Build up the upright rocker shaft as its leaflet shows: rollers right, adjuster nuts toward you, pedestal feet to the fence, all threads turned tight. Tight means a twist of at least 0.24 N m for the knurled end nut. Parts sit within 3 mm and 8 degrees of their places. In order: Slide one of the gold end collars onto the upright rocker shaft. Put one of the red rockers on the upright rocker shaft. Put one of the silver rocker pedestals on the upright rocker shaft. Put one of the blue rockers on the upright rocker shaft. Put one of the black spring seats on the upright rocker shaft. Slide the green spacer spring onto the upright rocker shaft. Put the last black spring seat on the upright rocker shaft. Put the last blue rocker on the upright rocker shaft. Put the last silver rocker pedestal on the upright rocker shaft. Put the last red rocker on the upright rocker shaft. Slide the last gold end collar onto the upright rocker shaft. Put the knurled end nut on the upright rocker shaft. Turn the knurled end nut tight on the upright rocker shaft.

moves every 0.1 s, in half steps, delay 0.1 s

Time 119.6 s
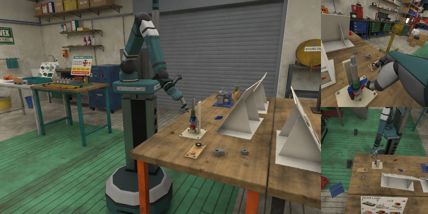C515 R534579531553585503505500400027t515518625i516576626m507544574e476459591

R503564404500510500500
R500564401498510500500
R496564400498510500500
R493560403498510500500
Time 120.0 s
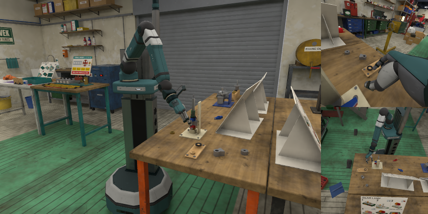C515 R536593509553585499498500400028t515517625i516576626m507544574e481473577

R491550419498510500500
R491538438
R491522461498504500500
R493510478
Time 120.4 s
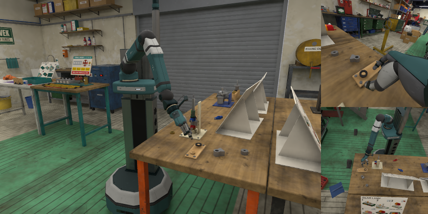C515 R536603495553585496493500400028t515517625i516576626m507544574e482486568

R494504490500502500500
hold
hold
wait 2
R521514497500498500500
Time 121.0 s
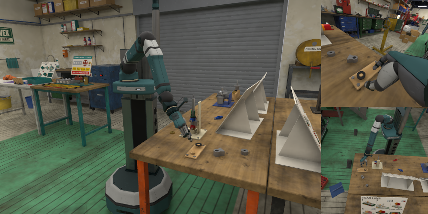C515 R535604493553585495491500400028t515517625i516576626m507544574e482488566

R543530492500494500500
R548538491500494500500
R533534492
R519524497
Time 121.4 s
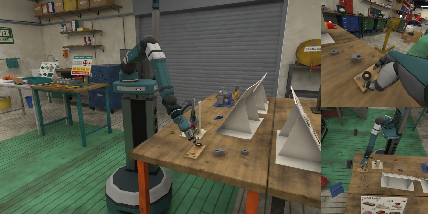C515 R541609491553585497494500400028t515517625i516576626m507544574e486494565

R511516499
R504506499498500500500
hold
R498500500500500500500
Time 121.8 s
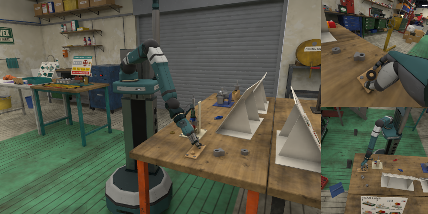C515 R544613491553585498495500400028t516517625i516576626m507544574e487498564

hold
Rt499500500
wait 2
Rt499501500i499494500
hold
Ri500494500
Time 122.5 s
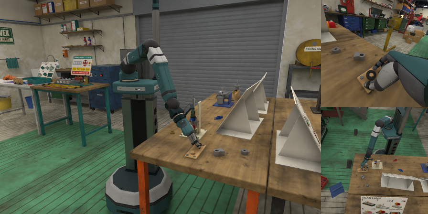C515 R544613491553585497495500400028t516517625i515575626m507544574e487498564

Ri500493500
Ri500493500
Ri500493500
Rt499502500i500497500
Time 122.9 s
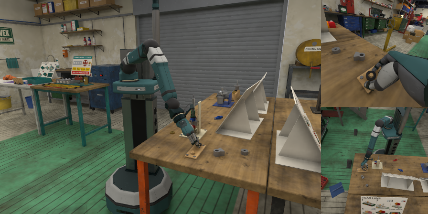C515 R544613491553585497495500400023t516517625i515566626m507544574e487498564

Rt500507499i501494498
Rt500513498i502489496m500500497
Rt500519496i503483494
Ri503483495m500500497
Rt500515497i502483495m500500497
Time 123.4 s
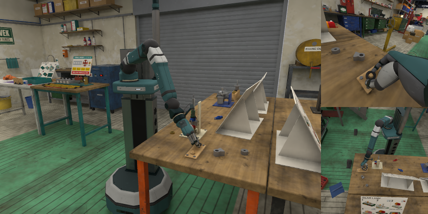C515 R544613490553585497495500400016t516522624i515564625m507544572e487498564

Rm500500497
Ri503482494m500500497
Ri503482494m500500497
hold
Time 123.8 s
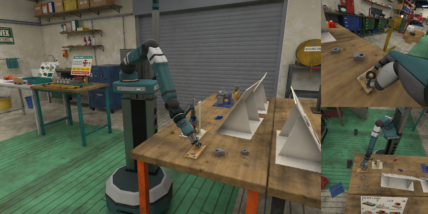C515 R544613491553585497495500400016t516523624i515564625m507544568e487498564

Rm500500497
R500486502
R500462502t501514497m500500497
R502432509
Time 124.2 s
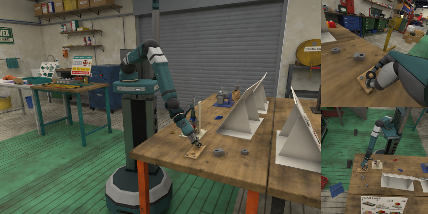C515 R544612491553585498495500400016t516523624i515564625m507544565e487497564

R503406521500498500500
R505398538500494500500
R508402558500492500500
R509406570500492500500
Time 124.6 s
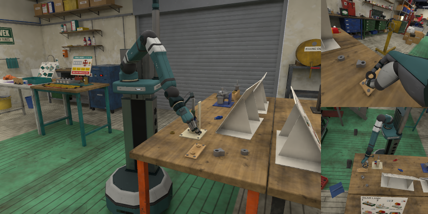C515 R544595495553585498497500400016t516523624i515563625m507544563e484484570

R508410576500492500500
R506410576502490500500
R505410578502490500500
R505408578502490500500
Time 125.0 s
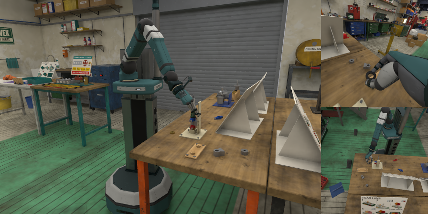C515 R545577509553585501502499400016t516523624i515563625m507544563e480467583

R503410579502490500500
R500418582500490500500
R498432590500488500500
R496462583502490500500
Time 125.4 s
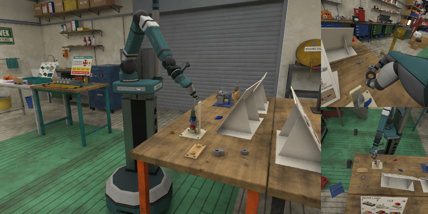C515 R545559525553585504509499400016t516523624i515563625m507544563e472454599

R496500565502492500500
R499522539
R503524519
R502514507500498500500
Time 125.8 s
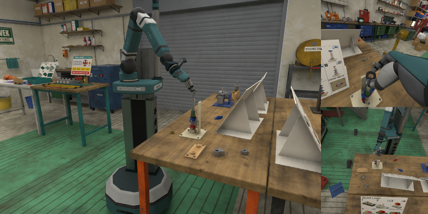C515 R544556538553585507514500401016t516523624i515563625m507544563e468449606

hold
hold
hold
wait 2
R502506492
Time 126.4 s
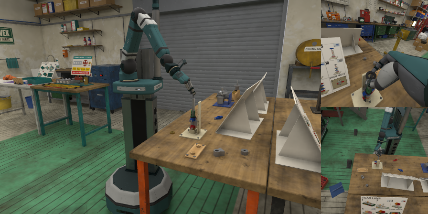C515 R544558539553585507515500401016t516523624i515563625m507544563e469450606

R501514486500502500500
R501524488
R499528496
R498524500
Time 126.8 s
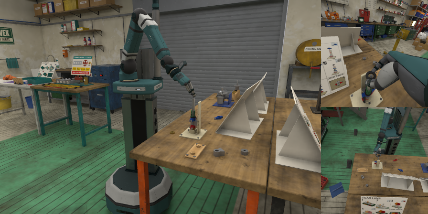C515 R544561537553585507514500401016t516523624i515563625m507544563e471451603

R500516500
R500508500t502515496i503484494m500501500
hold
hold
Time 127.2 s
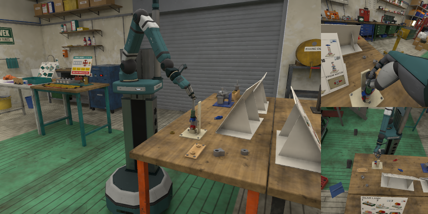C515 R544564537553585507514500401016t516523624i515563625m507544563e473453601

hold
hold
R498502500
R498504500
R498508500
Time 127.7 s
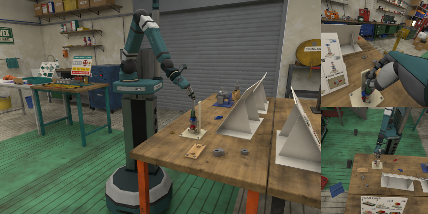C515 R544565537553585507514500401017t517522624i516562625m507545563e473453601

R500508500
hold
hold
hold
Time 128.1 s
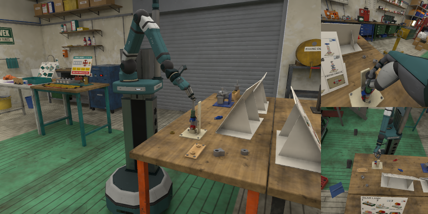C515 R544566537553585507514500401017t517522624i516563625m507545563e473453600

hold
hold
R500520502
R500542502
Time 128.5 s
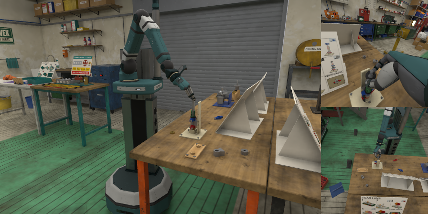C515 R544566537553585507514499401017t517522624i516563625m507545563e473453600

R500556500
R500554500
R500548500
R500540500
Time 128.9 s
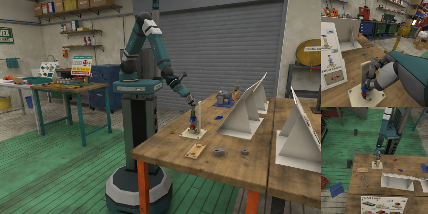C515 R544577537553585507514500401016t517523624i516563625m507545563e478458595

R500528500
R498516501
hold
R500504500
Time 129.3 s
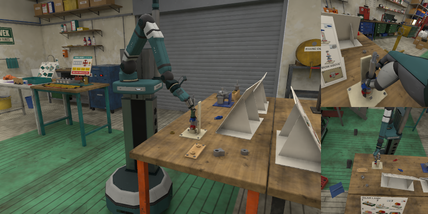C515 R544582537553585507514499401016t517523624i516563625m507545563e481461592

R500502500
hold
Rt501512498i501488497
Rt500504499i500496499
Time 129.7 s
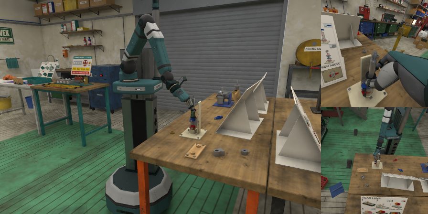C515 R544582537553585507514500401016t517523624i516563625m507545563e481462592

R500502500t500499500i500501500
Rt500497500i501503500
R500500500t500495500i501505500
Rt499493500i500511500m500499505
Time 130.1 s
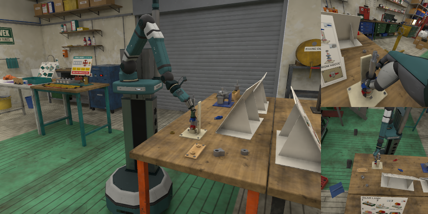C515 R544582537553585507514500401019t517521624i515565625m507545563e482462592

R496494501t499496500m500498507
R478476499500504500500t499500500i499506500m499498508
R460458494500508500500m499500506
R454452493500508500500m500501504
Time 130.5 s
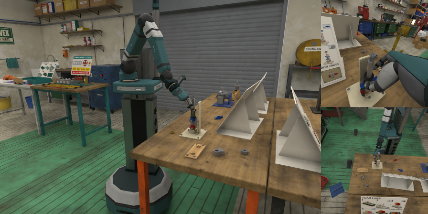C515 R542579536553585506512500401028t516516624i515576625m506543571e480460593

R458460496500508500500
R472474497m500500502
R484484496
R492492498502502500500
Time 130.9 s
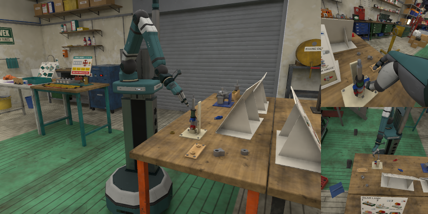C515 R535572536553585504508500400027t516517624i515576625m507544574e473454597

hold
R500500500500500500500
hold
hold
R497518528500496500500
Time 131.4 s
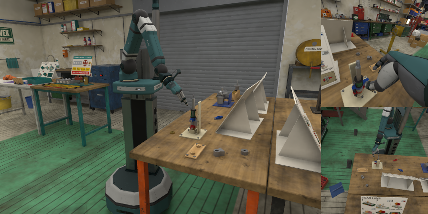C515 R534571535553585504507500400027t516517624i515576625m506543574e472454598

R498536557500492500500
R500552581500488500500
R509556589500484500500
R530560586500480500500
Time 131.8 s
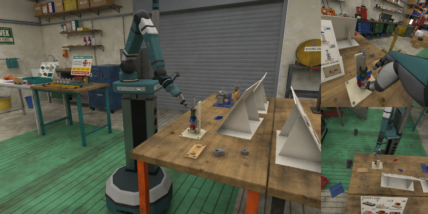C515 R534578545553585506512500401027t516517624i515576625m506543574e475455598

R555556578500478500500
R579548565500476500500
R593540556500476500500
R600534554502478499500
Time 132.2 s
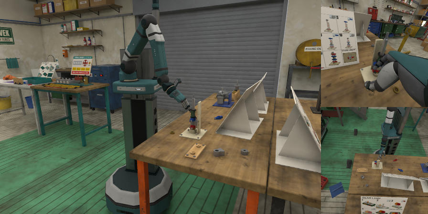C515 R543589561551585514527500404027t515517624i515576625m506543574e486462597

R601532556502478499500
R598530560500478500500
R595530565500478500500
R592530568500478498500
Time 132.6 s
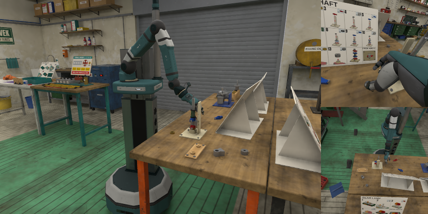C515 R563596572548585522541500409027t515517624i515576625m506543574e498470600

R589528572500480498500
R584528575500480500500
R578526575500480500500
R562522565500484498500
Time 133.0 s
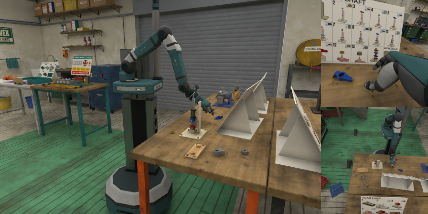C515 R581602586544585529554500416027t515517624i515576625m506543574e509478606

R546516549500488498500
R527508532
R516504518500496500500
hold
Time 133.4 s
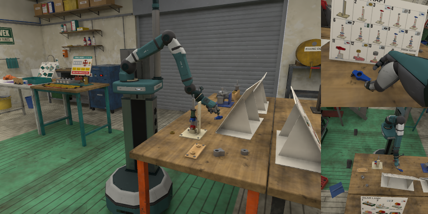C515 R591606596542585533562500421027t515517624i515576625m506543574e514483611

hold
hold
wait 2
R521512514500498500500
R539526524500494500500
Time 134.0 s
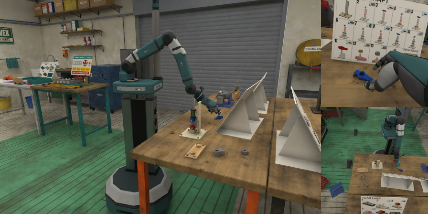C515 R591606597541585533562500422027t515517624i515576625m506543574e514483611

R541536525500494500500
R529536517500496500500
R514526510
R505516503
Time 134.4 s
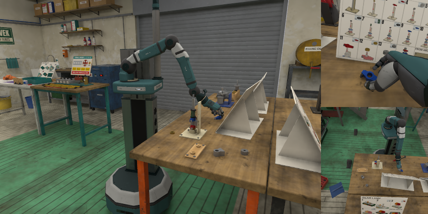C515 R599613602540585535565500424027t515517624i515576625m506543574e519491613

R502508500
hold
hold
hold
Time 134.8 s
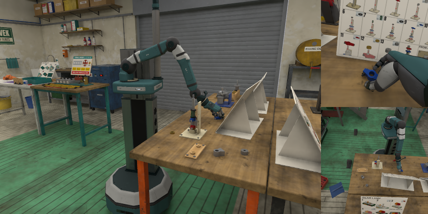C515 R599615602540585535565500424027t515517624i515576625m506543574e520493613

hold
Rt500504500i500495500
hold
Rt500504500
Rt500503500i500495500
Rt500503500
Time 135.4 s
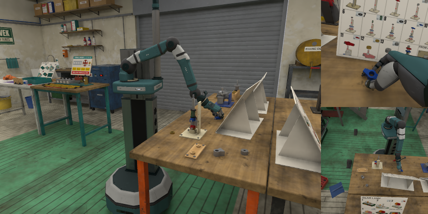C515 R599615602540585535565500424021t516521624i515571625m506543574e520493613

Rt499503500i500495500
Rt499503500i500495500
Rt500503500i500495500
Rt500503500i500495500
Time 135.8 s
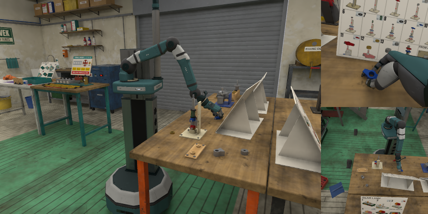C515 R599615602540585535565500424016t515524624i515567625m506543574e520493613

Rt501500500i500499499
Rt501507499i501492498m500500498
Rt501514496i502486495m500500497
Rt501519495i503482494
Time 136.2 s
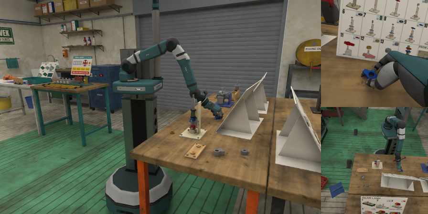C515 R599615602540585535565500424013t515525624i515563625m506543574e520493613

Rm500500497
Rt501519495i503482494m500500497
Rm500500497
Rm500500497
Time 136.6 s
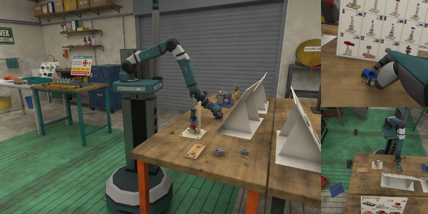C515 R599615602540585535565500424012t515526624i516563625m506544570e520493613

Rm500500497
hold
R500486502m500500497
R500464502
R493438494
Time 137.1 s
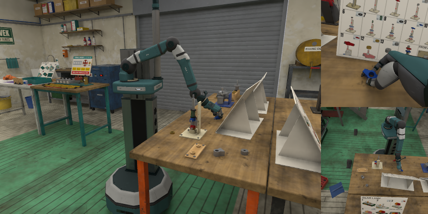C515 R599614602540585535565500424012t515526624i516563625m506544566e520492613

R483418479500504500500m500501498
R466414463500508500500
R450426446500512500500
R437440437500514500500
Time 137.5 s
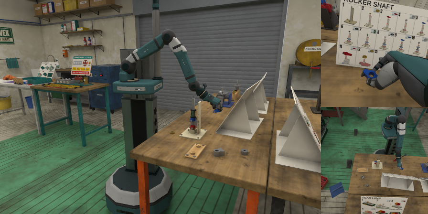C515 R596600598541585534563500423012t515526624i516563625m506544564e513480613

R432446434500516500500
R430446435500516500500
R427444436500516500500
R424444440500518500500
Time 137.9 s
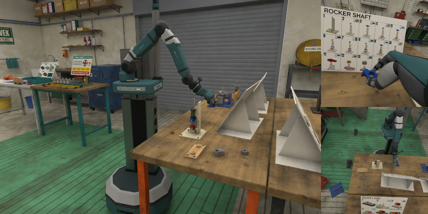C515 R583588585545585529554500416012t515526624i516563625m506545563e501468609

R422444441500518502500
R419444445500518502500
R418442449500518502500
R417442452500518500500
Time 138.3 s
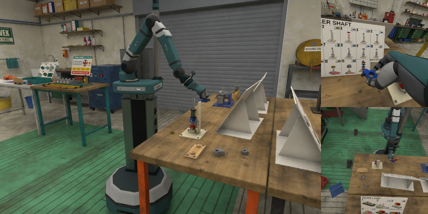C515 R567576574548585523544500410012t515526624i516563625m506545563e488458608

R415442454500518500500
R414442458500518502500
R413440460500518502500
R417442454500520502500
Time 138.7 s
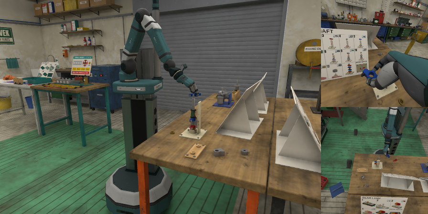C515 R551564565551585517532500405012t515526624i516563625m506545563e472449612

R422448439500522500500
R441462421500524500500
R464478406500522502500
R480492406500518502500
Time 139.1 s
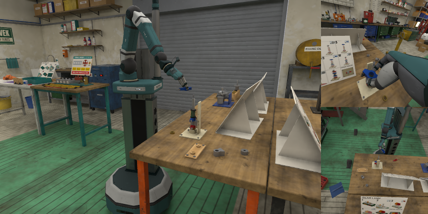C515 R537555556553584510519500402012t515526624i516563625m506545563e459445617

R488498423500512502500
R493502447500508500500
R496500468t503519494
R496500483500502500500
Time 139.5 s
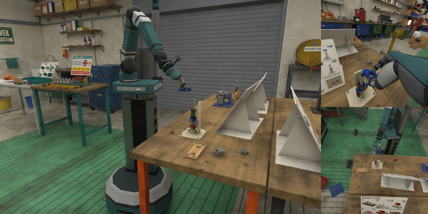C515 R534553539553585505509500400012t515526624i516563625m506545563e461446611

hold
hold
hold
hold
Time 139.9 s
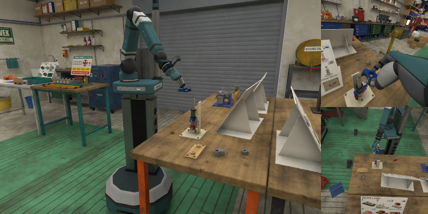C515 R533553536553585504507500400012t516527624i516563625m506545563e462447610

hold
R522502501500496500500
R547504503500492500500
R555508503500490500500
R549514504500492500500
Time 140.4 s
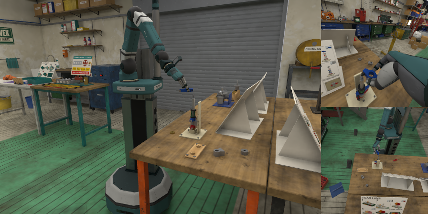C515 R537553537553585505510500400012t516527624i516563625m506545563e464447609

R528520503
R512526501
R501530502
R500532502t501518495
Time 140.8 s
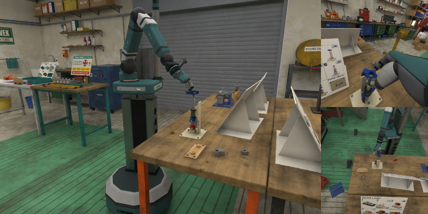C515 R544557537552585507514500401012t516527624i516563625m506545563e469450605

R500530502
R500532500
R500546500
R498558500
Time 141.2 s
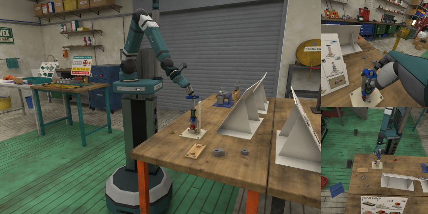C515 R544563537552585508514500401012t516527624i516563625m506545563e472452602

R500562500
R500554500
R500536500
R498520500
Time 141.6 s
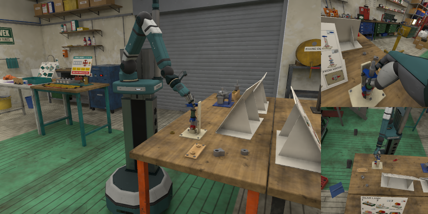C515 R544576537552585508514501401012t516527624i516563625m506545563e478458595

R498508500
hold
hold
R500500500t500514497i502486496
R500502500t500505499i501495499
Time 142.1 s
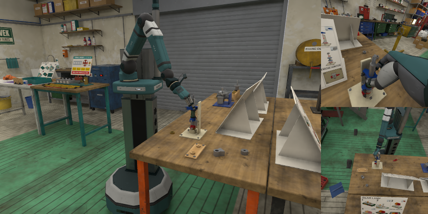C515 R544579537552585507514500401012t516527624i516563625m506545563e480460594

Rt500499500i500501500
Rt500497500i500503500
Rt500495500i500505500
R496500499t500493500i500510500m500500502
